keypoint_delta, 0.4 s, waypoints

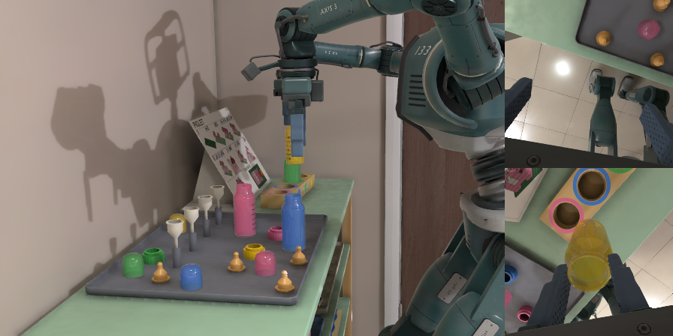R 114 215 1868, 0 100 -1, 81 1 59, 39. L 78 175 1141, 0 100 0, 11 0 99, 110. Base. Camera 468, -1 19 98, 100 3 0

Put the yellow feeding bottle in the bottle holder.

R521474657502500508500499494 L500500500 B500500500
